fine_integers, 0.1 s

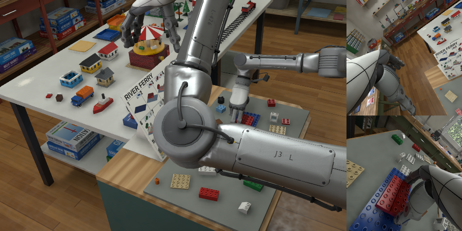R 581 -481 42, 2 -1 -100, 1 100 -1, 90, tips 10 -1 134, 26 106 136, 7 106 135, -11 47 60. L 674 -4 599, 0 0 -100, -100 0 0, 104, tips 9 10 133, 25 -112 135, 6 -113 135, -11 -113 131. Base. Camera 293 661 957, 37 -71 -60, -90 -42 -6
58135,-48147,4221,218,31255,-119,9032,1015,-89,13408,2590,10568,13588,689,10557,13530,-1069,4668,6047,67381,-374,59884,-22217,22211,34,10370,877,990,13309,2491,-11247,13484,648,-11255,13532,-1138,-11326,13128,0,0,0

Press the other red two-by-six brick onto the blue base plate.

58081,-48184,3836,226,31291,-148,7558,1018,1018,13481,2591,9971,13688,688,9961,13529,-1068,4676,6050,67469,-477,59874,-22216,22210,38,10370,877,990,13309,2491,-11247,13484,648,-11255,13532,-1138,-11327,13128,2,13,7
